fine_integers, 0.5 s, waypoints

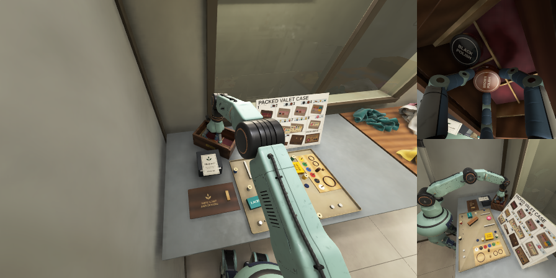R 582 235 41, -19 8 -98, 9 -99 -10, 52, tips 0 -33 147, 30 17 146, -30 18 146. Base. Camera 51 217 665, 66 6 -75, 9 -100 0
58153,23520,4118,-30311,-1545,2810,5226,0,-3307,14669,2989,1697,14645,-3010,1777,14629,0,0,0

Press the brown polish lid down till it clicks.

58178,22193,5466,-31058,-1661,1863,5385,0,-3539,14671,2982,1707,14625,-3001,1797,14608,12,-2,4
